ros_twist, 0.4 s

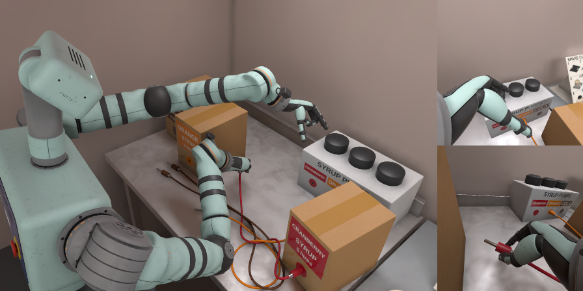R 588 46 57, 36 43 -83, 77 -64 0, 6, tips 13 26 105, 13 52 106, 5 37 56. L 671 -155 282, 4 -68 -74, -100 -7 1, 54, tips 13 6 105, 13 -84 105, 5 -37 62. Base. Camera -1 -650 828, 47 65 -60, 81 -59 0

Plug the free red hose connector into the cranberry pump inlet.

right_twist: {linear: {x: 0.024, y: -0.038, z: 0.009}, angular: {x: -0.03, y: -0.11, z: -0.07}}
right_gripper: {position: 0.000}
right_thumb: {thumb_x: 0.000, thumb_y: 0.000, thumb_z: 0.000}
right_index: {index_x: 0.000, index_y: 0.000, index_z: 0.000}
right_middle: {middle_x: 0.000, middle_y: 0.000, middle_z: 0.000}
left_twist: {linear: {x: 0.000, y: 0.000, z: 0.000}, angular: {x: 0.00, y: 0.00, z: 0.00}}
left_gripper: {position: 0.054}
left_thumb: {thumb_x: 0.000, thumb_y: 0.000, thumb_z: 0.000}
left_index: {index_x: 0.000, index_y: 0.000, index_z: 0.000}
left_middle: {middle_x: 0.000, middle_y: 0.000, middle_z: 0.000}
cmd_vel: {linear: {x: 0.000, y: 0.000}, angular: {z: 0.000}}
